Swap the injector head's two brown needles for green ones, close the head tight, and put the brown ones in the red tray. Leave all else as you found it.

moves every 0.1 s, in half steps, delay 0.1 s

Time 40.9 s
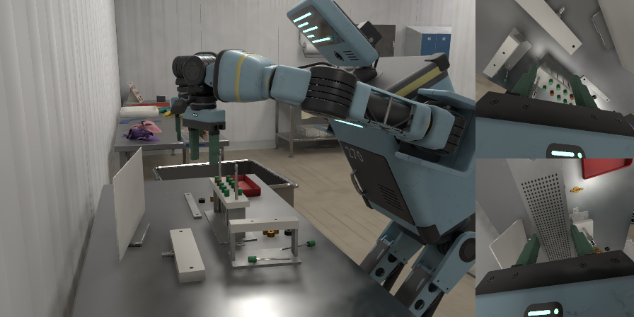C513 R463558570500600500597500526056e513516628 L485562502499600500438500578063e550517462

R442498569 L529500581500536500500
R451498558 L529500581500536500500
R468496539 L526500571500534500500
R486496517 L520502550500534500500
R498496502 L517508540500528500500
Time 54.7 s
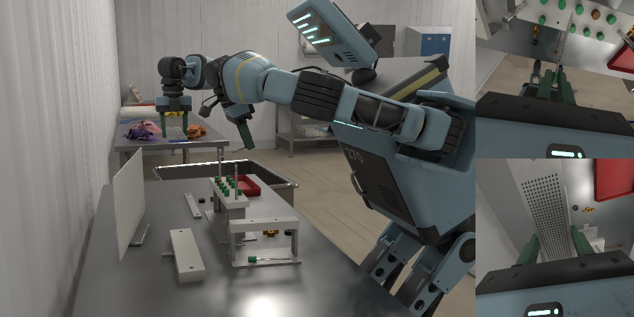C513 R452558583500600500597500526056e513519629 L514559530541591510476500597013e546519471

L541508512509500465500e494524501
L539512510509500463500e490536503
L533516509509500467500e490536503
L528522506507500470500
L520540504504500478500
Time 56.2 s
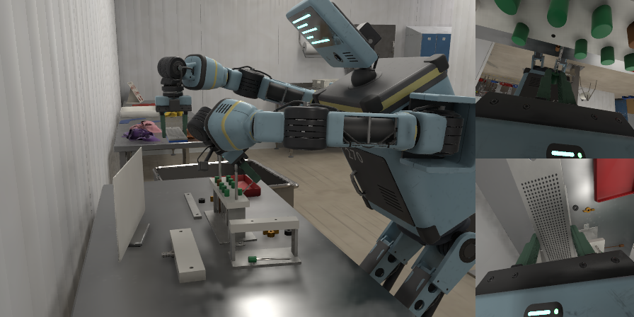C513 R452558583500600500597501526056e513518629 L516581531560579515476500597014e542533472

L482482494491500537500
L480482494491500537500e514452483
L478484494491500537500
L476484494491500537500
L474486494491500537500
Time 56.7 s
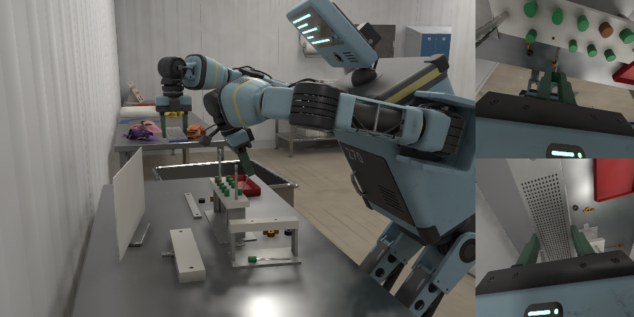C513 R452558583500600500597501526056e513518629 L511577529530595507476501597014e546522468

L474486494493500537500
L474486494493500537500
L482476496493498530500
L496458498
L502442496498500504500e514462503
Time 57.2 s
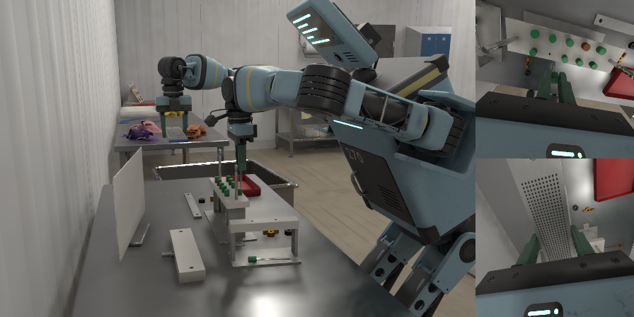C513 R452558583500600500597501526056e513518629 L506572528500600500475500597013e550514465

L497430488
L490446481
L486488477
L488518479
L493532489
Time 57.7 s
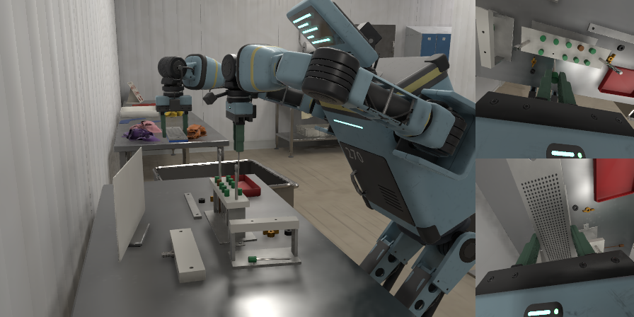C513 R452558583499600500597501526056e513518629 L504561524500600499475501597013e552510464

L500528498
L502514500
hold
hold
L500502500
L500506502
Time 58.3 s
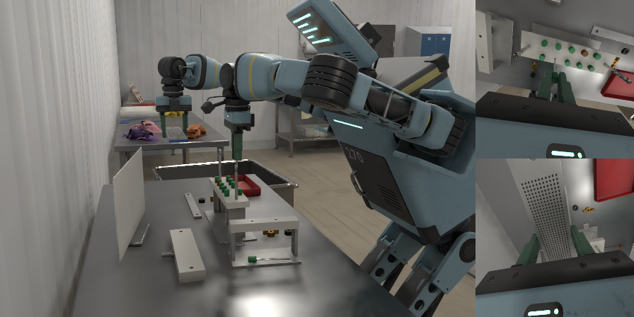C513 R452558583500600500597501526056e513518629 L503566523500600499476501597013e551512463

L502510502
L502512500
hold
hold
L500500500
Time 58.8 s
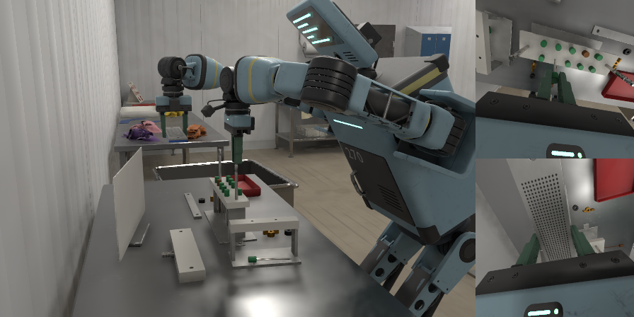C513 R452558583500600500597501526056e513518629 L503568523500600499475501597013e551513463

hold
L500502500
L500512500502500498500
L498526498504500496500
L498544498
L498558498
L500566500
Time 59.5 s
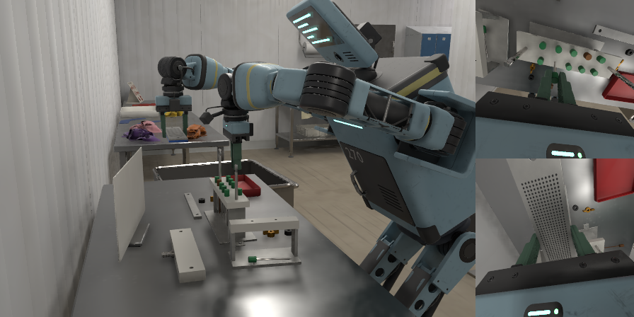C513 R452558583500600500597501526056e513518629 L503575523502600501476499597013e549518462

L500564500e494524497
L502546500
L502530500
L500514500
hold
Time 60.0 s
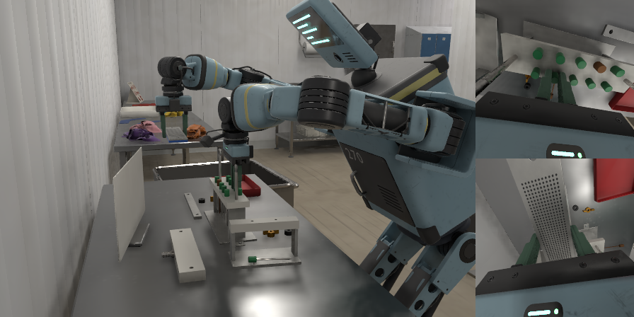C513 R452558583499600500597501526056e513518629 L503588523501600501476499597013e548523462

hold
L500502498500500500511
hold
hold
hold
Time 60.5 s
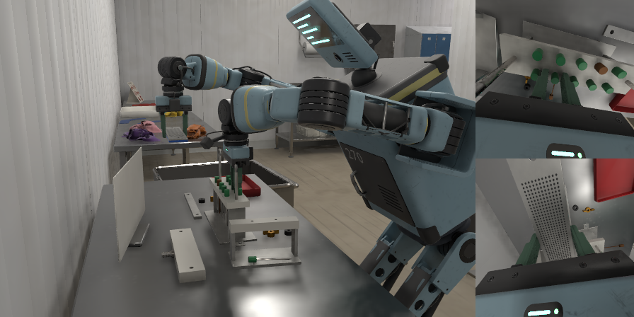C513 R452558583500600500597501526056e513519629 L503588523501600501476499597024e548523461

L500496500
L498474502
L493452509
L471460536
L448486560498500502500
L444508565
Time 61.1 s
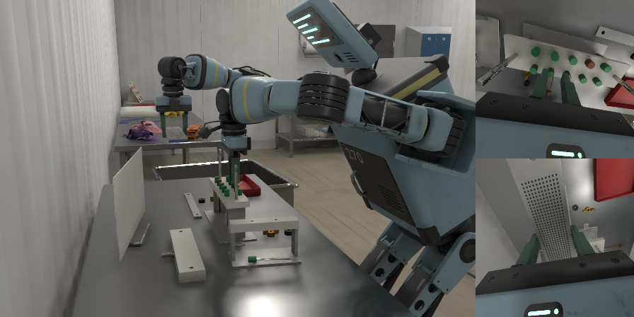C513 R452558583499600500597501526056e513519629 L498581528501600501475499597024e545521470

L451518556
L471526532500500502500
L491530509
L500520498
hold
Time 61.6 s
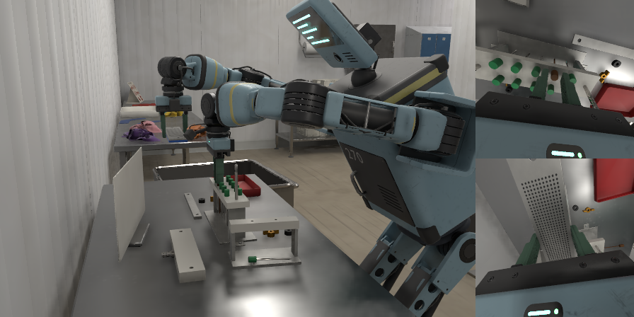C513 R452558583499600500597501526056e513519629 L490586537501600500475500597024e542526481

L500500500
hold
L500500500500500500487
hold
hold
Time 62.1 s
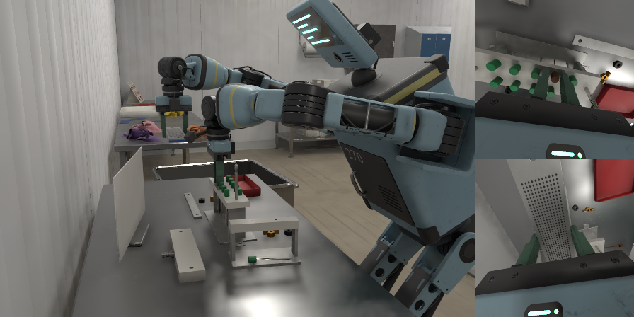C513 R452558583499600500597501526056e513519629 L490587537500600500475500597013e542526481

L500500500500500500497
L500500500500500500497
L500500500500500500497
L502498500500500500497
L502494500500500500497
L500484500500500502497
L500468500500500500497
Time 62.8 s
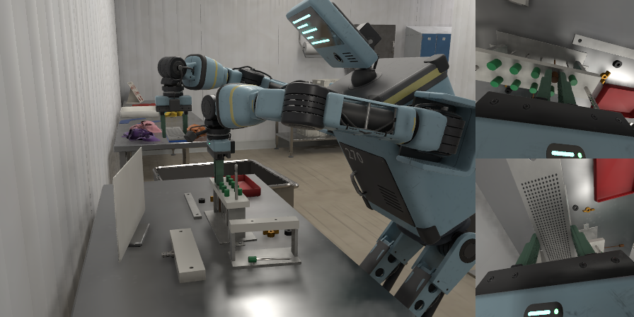C513 R452558583500600500597501526056e513519629 L490585537500600500475500597013e542525481

L500450500500500500500e508468505
L500432500
L502424500
L502426500
L504428500
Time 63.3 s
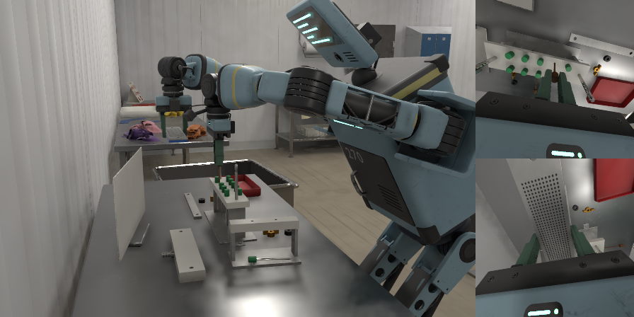C513 R452558583500600500597501526056e513518629 L490568537500600500475500597013e544516482

L520440506500500502500
L539456510497500506500
L565476514497500512500
L585494520497500514500
L596508523497500516500e525464466
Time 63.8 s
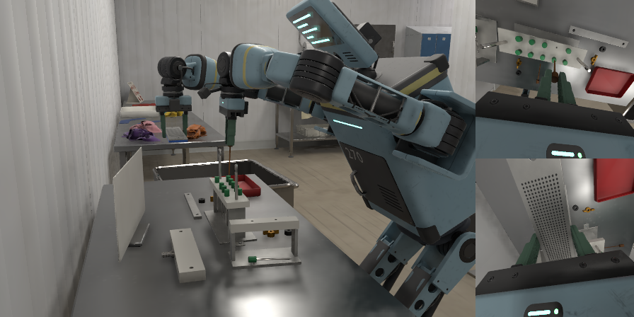C513 R452558583500600500597501526056e513518629 L503558540492600498475500597013e549507477

L596518523494500518500e524464478
L579546517494500520500e515478489
L555574513494500520500
L528594504496500518500
L508602501496500518500
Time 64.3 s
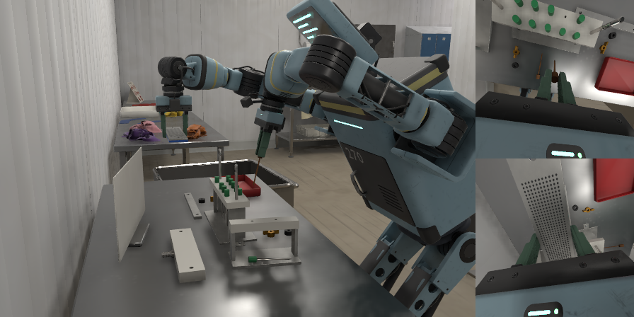C513 R452558583499600500597501526056e513518629 L520573545474596493476500597013e551504475

L498604500497500516500
L500598500497500514500e480532526
L512578503500500504500
L526556506503500492500
L537544507506500480500
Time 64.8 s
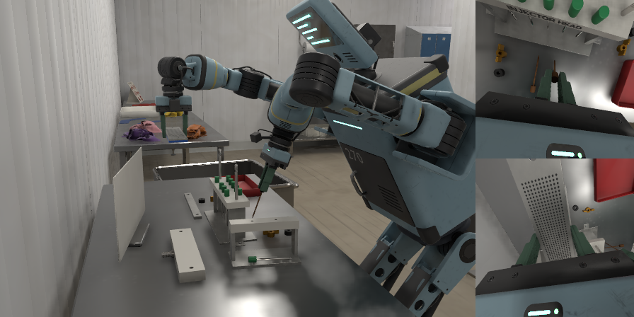C513 R452558583499600500597501526056e513519629 L523595545468594492475499597014e546512479

L543548508506500472505
L539550510507500470500
L535548511507500470500
L529550509507500470500
L524550506506500472500
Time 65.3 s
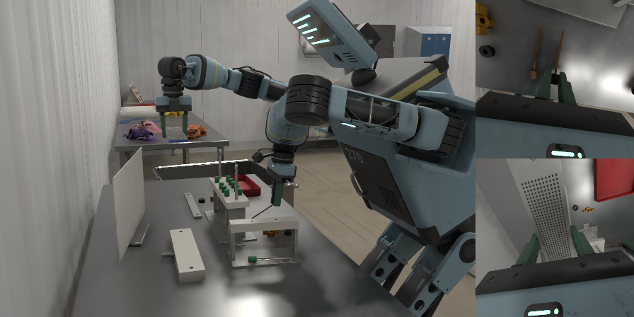C513 R452558583499600500597501526056e513519629 L533608548493600498475500597014e543525478

L514542503505500484500
L508534501503500494500
L504518500e498506504
Re500496498 L502506500e502496504
hold
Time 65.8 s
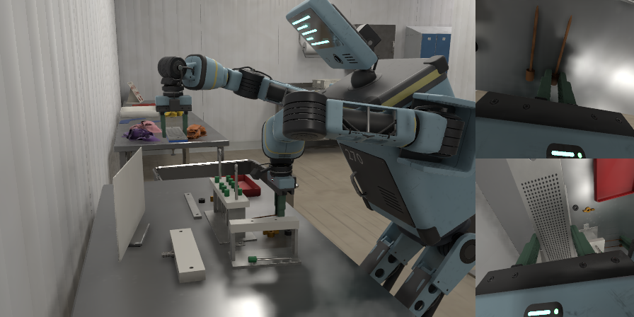C513 R452558583500600500597500526056e513519629 L535615548500600500475500597013e542530478

hold
hold
hold
L500500500
hold
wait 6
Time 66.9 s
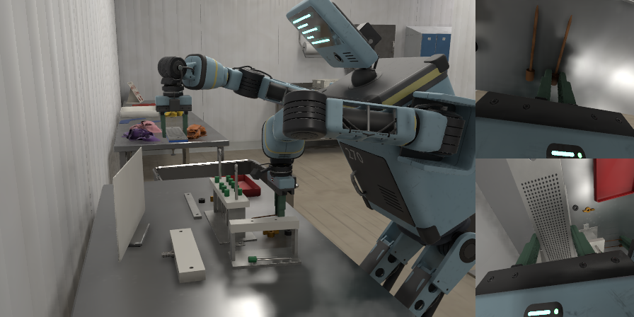C513 R452558583499600500597501526056e513518629 L535615548500600500475500597013e542530478

L500500500500500500510
L500500500500500500507
hold
hold
L500492500
L502464500502500500500
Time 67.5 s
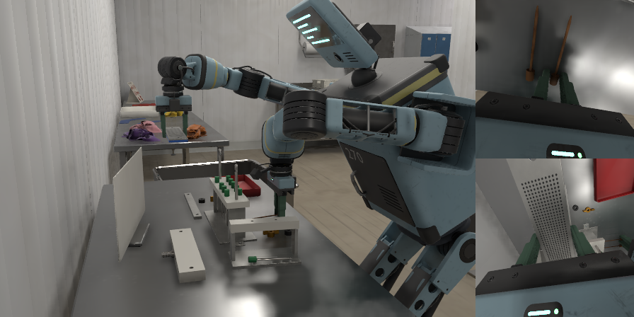C513 R452558583499600500597501526056e513518629 L535615548500600500475500597020e542530478

L502432500
L502410502504502500500
L500398500506502501500
L499396492506500503500e525444470
L496402480506502503500e528452460
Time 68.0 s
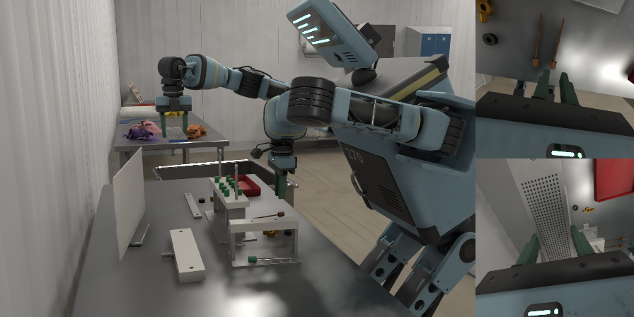C513 R452558583500600500597501526056e513518629 L535594548499600504476496597020e546518472

L488422453508502501500e534470437
L480446426510502501500e540490415
L476472408508502501500e545506404
L475488399508502503500e549520404
L475498399508500503500e552524412
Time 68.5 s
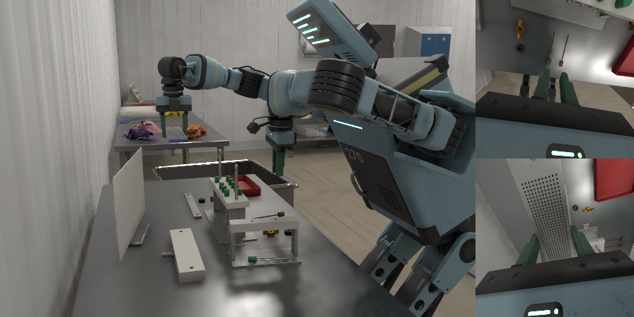C513 R452558583499600500597501526056e513518629 L530579531498599511478488597020e557516449

L475500399506500501500e555522421
L475502399506502501500e557524429
L475500399506502503500
L475498397506500503500
L475498399506500503500
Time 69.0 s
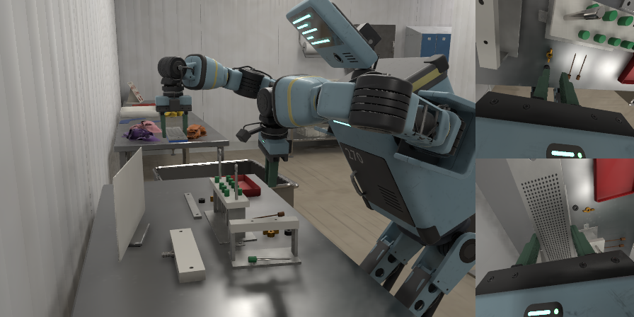C513 R452558583499600500597501526056e513518629 L524579503496598518479482596020e573523430

L475500399506502501500
L475500399506502501500e547516466
L475498399506502503500
L475500399506500503500
L476506404506500503500
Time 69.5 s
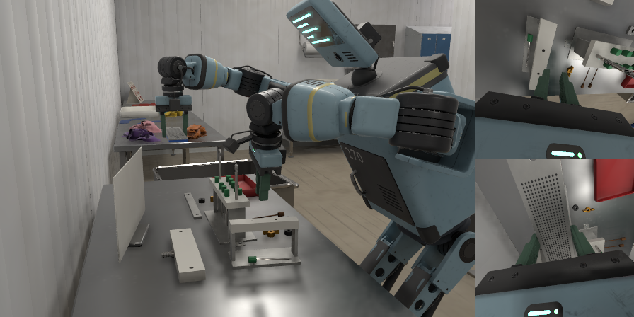C513 R452558583499600500597501526056e513518629 L517578476495597524481475595020e586529421

L478512414504500502500
L485530446502502500500
L492548479e500516496
L496564504e496516500
L497568514e490520503
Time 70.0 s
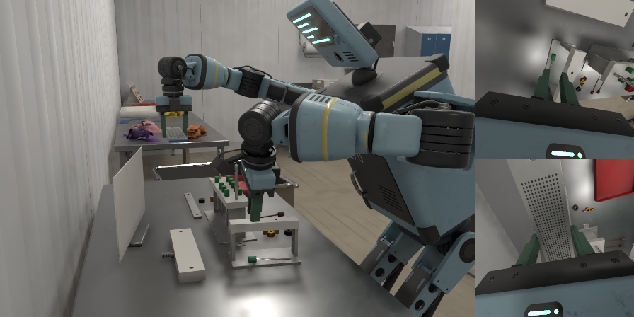C513 R452558583500600500597501526056e513518629 L513587461495596527482472594020e588534419

L499558516e490520503
L497540512e494514501
L499520506e496506502
hold
L500496500
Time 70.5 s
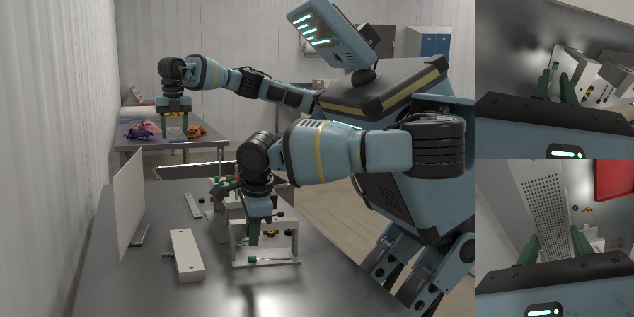C513 R452558583500600500597501526056e513518629 L513598464495596527482472594020e586536419

hold
hold
L500502500
L501520506500502500500
L505540514500504500500
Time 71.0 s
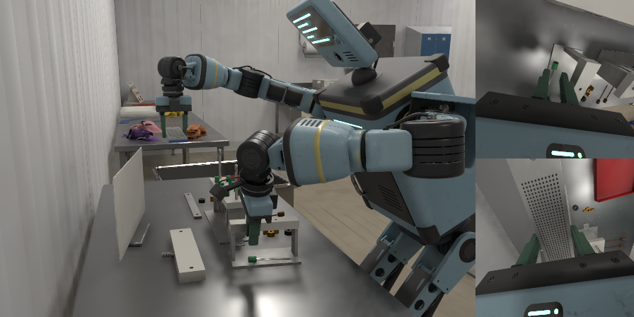C513 R452558583500600500597501526056e513518629 L513598464495596527482472594020e586537420

L505546516500506502500
L503542514500506502500
L501532510
L499526508
L499522506
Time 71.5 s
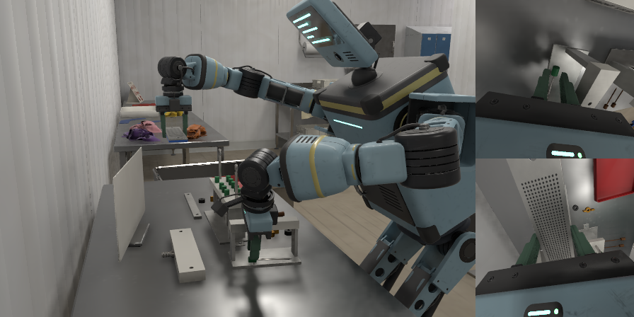C513 R452558583499600500597501526056e513518629 L513609467496596527486472595020e584542420

L499522506
hold
L500504500
hold
hold
L500500500500500500490
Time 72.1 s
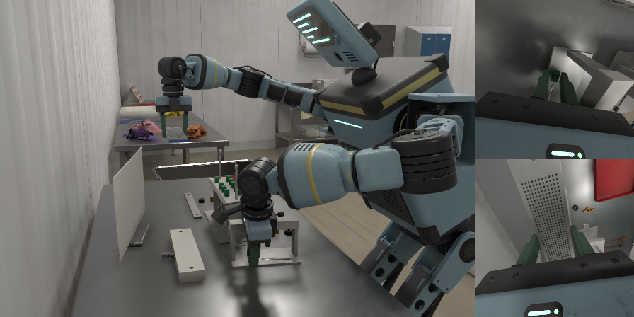C513 R452558583499600500597501526056e513518629 L513613468495596527486472595020e583543421

hold
hold
hold
L500498498
L493496489500500500497
L486492479500500500497
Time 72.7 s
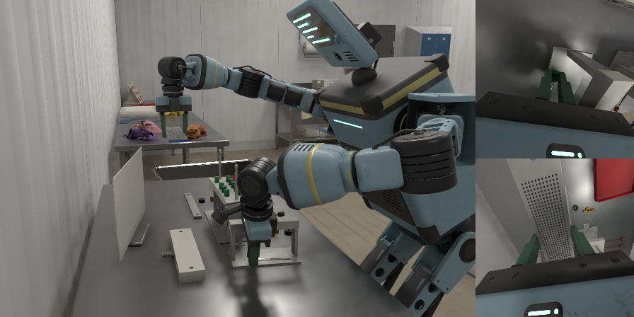C513 R452558583500600500597501526056e513518629 L513612468496596527486472595013e583543421

L480488472500500500497
L479480466500500500497
L487454467500500500497e502480498
L497426470e510466495
L504406476e517462493
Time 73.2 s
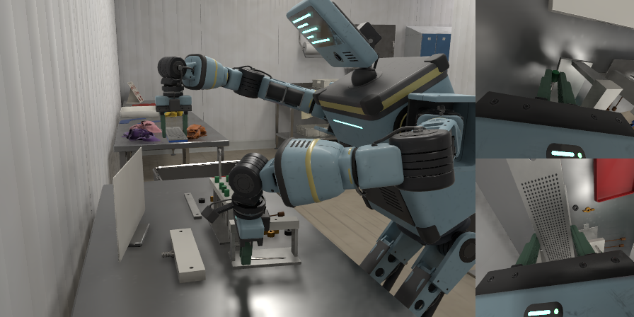C513 R452558583500600500597500526056e513518629 L509605460496596527486472595013e584539420

L504396478500500502500e514460495
L503398486495498510500
L496394496490494519500
L496392502488494521500
L493394507488494519500
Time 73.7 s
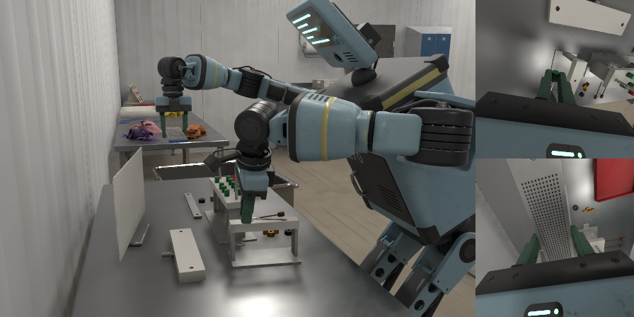C513 R452558583500600500597500526056e513518629 L509577456486596523486475596013e589529419

L486402523488494519500e499456510
L474416542488496519500e484454519
L462444563488496521500e470462525
L453472576488492523500
L448486586488492525500
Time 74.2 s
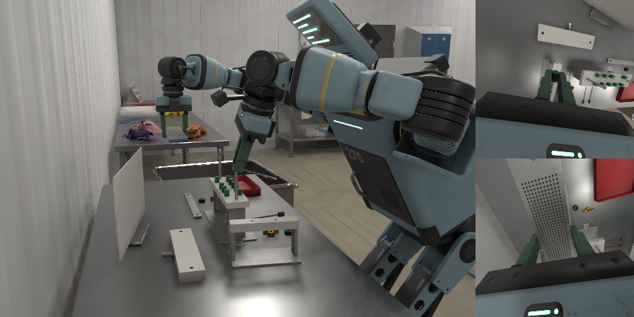C513 R452558583500600500597501526056e513518629 L502556467467594511484484597013e584519424

L446488590488494523500
L446490592488496521500
L446490592490496519500e438470563
L448492592490494519500
L450490592490494521500
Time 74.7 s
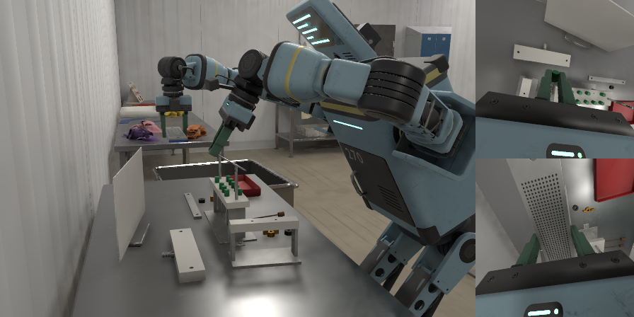C513 R452558583499600500597501526056e513518629 L487553491449586498482491598013e567512440

L448490592488494521500
L448490590488494521500
L448490592490496521500
L450492590490496521500
L457510576490496519500
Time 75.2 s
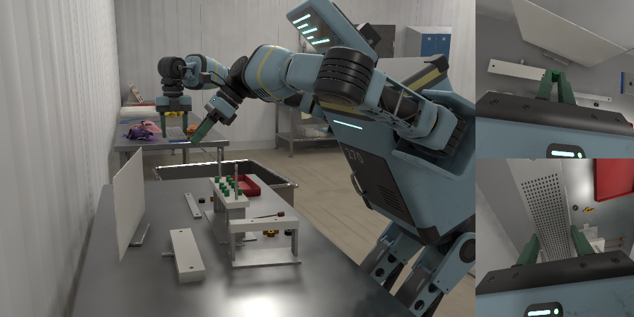C513 R452558583500600500597501526056e513518629 L472551515434574487478497597013e553509463

L466532563493496515500e467510573
L481558534e479520538
L495578514
L504590500500500500500
L506588501
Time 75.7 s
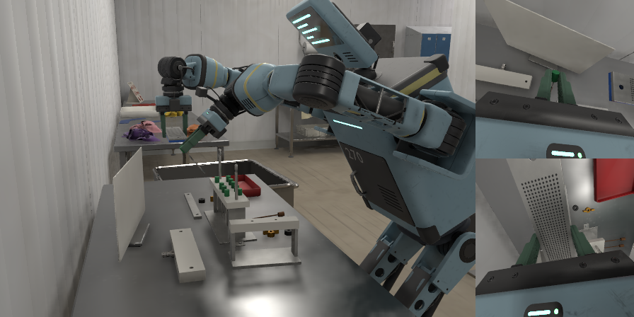C513 R452558583500600500597501526056e513518629 L466564527428567482475500597013e546515473

L506584501
L510576503
L528550506
L541522510500500498500
L537500507503500486500
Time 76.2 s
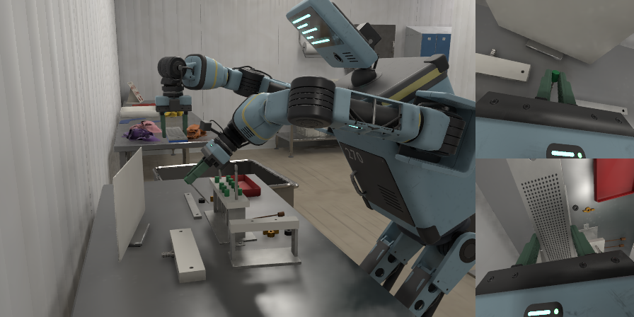C513 R452558583500600500597500526056e513518629 L471583528428567482475500597013e544523473

L528490504506500472500
L518484504509500465500
L518482506509500463500
L520482506509500463506
L522482506509500463500
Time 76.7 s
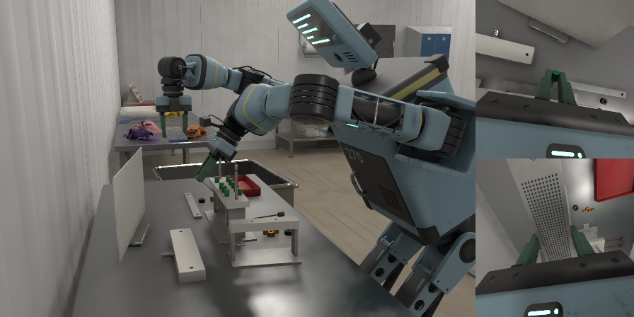C513 R452558583500600500597501526056e513518629 L477580529449585487475500597014e545520472

L522484506509500463500
L524484506509500463500
L526486506509500463500
L525486508509500463500
L525486508509500465500
